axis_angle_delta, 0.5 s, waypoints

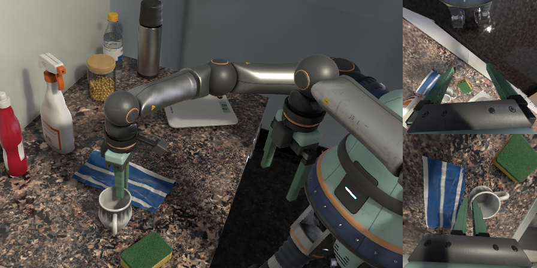R 592 -233 981, 0 2 -100, 65 76 1, 10. L 347 -27 1148, 0 0 -100, 0 100 0, 80. Camera 777 367 1684, -40 -66 -64, -90 42 13

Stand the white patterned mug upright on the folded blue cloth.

right position: 0.0 0.0 0.3; gripper: 0.0
left position: 0.0 0.0 0.0
